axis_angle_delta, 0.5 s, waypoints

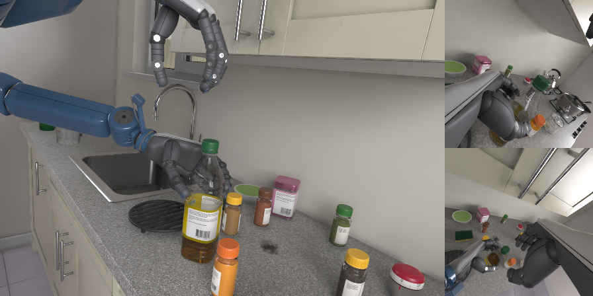R 517 213 398, 0 0 -100, 100 8 0, 64, tips 21 24 177, 30 109 178, 6 109 178, -18 110 173, -39 113 155. L 576 233 167, 47 -76 -45, -85 -53 1, 78, tips 21 -21 176, 30 -119 178, 6 -121 178, -18 -115 173, -39 -119 155. Camera 615 -389 414, -1 97 -23, 99 4 12

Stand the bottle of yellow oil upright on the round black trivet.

right position: 0.0 0.0 0.0; gripper: 6.4; thumb: 0.0 0.0 0.0; index: 0.0 0.0 -0.1; middle: 0.0 0.0 0.0; ring: 0.0 0.0 0.0; little: 0.0 0.0 0.0
left position: 0.0 0.2 3.3; rotation: 0.02 -0.81 0.58 0.1; gripper: 6.0; thumb: 0.2 -1.9 -0.3; index: 0.0 1.3 -0.1; middle: 0.0 0.8 -0.1; ring: 0.0 0.3 0.0; little: 0.0 0.3 0.0
